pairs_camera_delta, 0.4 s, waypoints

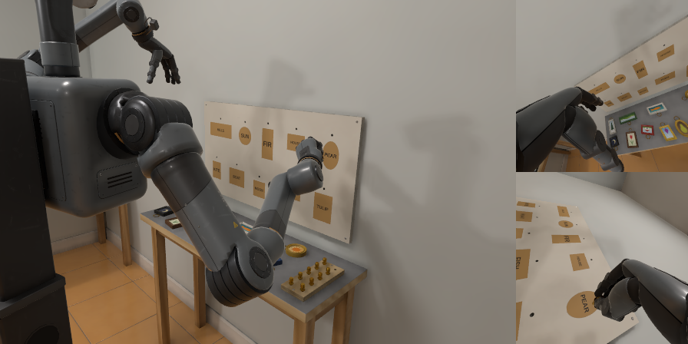R 184 -44 1052, 60 10 79, -39 -83 40, 0, tips 17 39 122, 24 56 125, 6 55 124, -14 43 56. L -312 -304 1135, -2 96 26, -48 22 -85, 96, tips 17 13 122, 29 -106 123, 6 -107 125, -18 -107 121. Base. Camera 596, 2 -96 -26

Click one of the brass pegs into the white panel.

R: position x=+14 y=-55 z=+25 rotation rx=+13.2 ry=+4.6 rz=-12.9 grip=-1 thumb thumb_x=+6 thumb_y=+37 thumb_z=-21 index index_x=-2 index_y=-24 index_z=-12 middle middle_x=+0 middle_y=-19 middle_z=-12 ring ring_x=+0 ring_y=+0 ring_z=+0 | L: position x=+0 y=+0 z=+0 | base forward=+0 left=+0 turn_left=+0.0
